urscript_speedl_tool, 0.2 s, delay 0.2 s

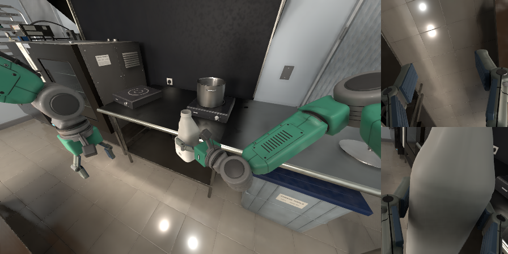R -10 308 369, -60 10 79, 80 0 60, 70. L -293 333 263, 0 100 0, -49 0 -87, 72. Base. Camera 486, 0 58 82, 100 0 0

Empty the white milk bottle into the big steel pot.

speedl(in_tool([0.000, 0.002, 0.000, 0.00, 0.00, 0.00]), a=5) # right
rq_move(122) # right
speedl(in_tool([0.001, -0.002, 0.000, -0.01, -0.01, 0.00]), a=5) # left
rq_move(98) # left
set_base([0.180, 0.007, -0.42])
